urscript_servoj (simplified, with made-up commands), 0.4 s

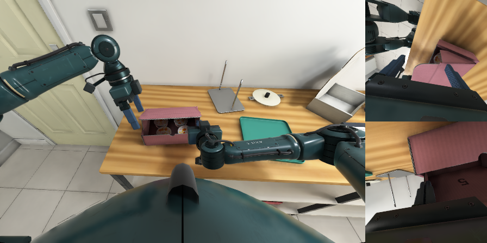R joints 60 32 -99 120 -9 -86 96, 475 -67 104, 90 6 -43, -6 100 0, 2. L joints 79 42 -75 97 102 -96 -25, 433 151 191, -24 -22 -95, 95 13 -27, 102. Torso joints 449. Base. Head 0 49. Camera 107 0 535, 66 0 -75, 0 -100 0
right: servoj([1.0447, 0.5569, -1.7254, 2.0969, -0.1645, -1.4978, 1.6827])
right: rq_move(250)
left: servoj([1.3819, 0.7385, -1.3031, 1.6959, 1.7788, -1.6793, -0.4355])
left: rq_move(19)
set_torso([0.449])
set_base([0.000, 0.000, 0.0000])
set_head([-0.0001, 0.8499])

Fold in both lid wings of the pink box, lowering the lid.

right: servoj([1.0463, 0.5562, -1.7214, 2.0937, -0.1479, -1.4943, 1.6787])
right: rq_move(255)
left: servoj([1.4903, 0.3289, -1.4454, 1.2818, 1.8697, -1.8236, -0.4721])
